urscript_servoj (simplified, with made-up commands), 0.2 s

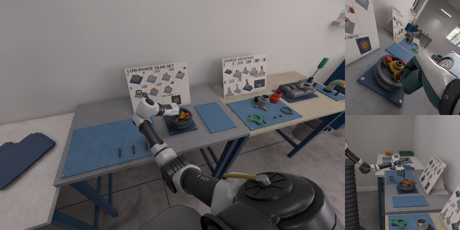R joints 36 -1 63 -57 -96 94, 541 -369 87, 10 -32 -94, -16 -94 31, 0, tips 21 44 81, 17 49 125, 6 44 74, -10 40 66, -22 39 60. Torso joints 401. Base. Head -33 43. Camera 63 -45 641, 61 -40 -69, -54 -84 1
servoj([0.6215, -0.0204, 1.1038, -0.9925, -1.6750, 1.6452])
rq_move(255)
set_thumb([0.021, 0.044, 0.081])
set_index([0.017, 0.049, 0.125])
set_middle([0.006, 0.044, 0.074])
set_ring([-0.010, 0.040, 0.066])
set_little([-0.022, 0.039, 0.060])
set_torso([0.401])
set_base([0.000, 0.000, 0.0000])
set_head([-0.5748, 0.7516])

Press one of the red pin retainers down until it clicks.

servoj([0.6155, -0.0168, 1.0859, -0.9667, -1.6751, 1.6485])
set_thumb([0.021, 0.044, 0.080])
set_index([0.017, 0.047, 0.125])
set_middle([0.006, 0.043, 0.075])
set_little([-0.022, 0.038, 0.060])
set_base([0.000, 0.000, -0.0002])
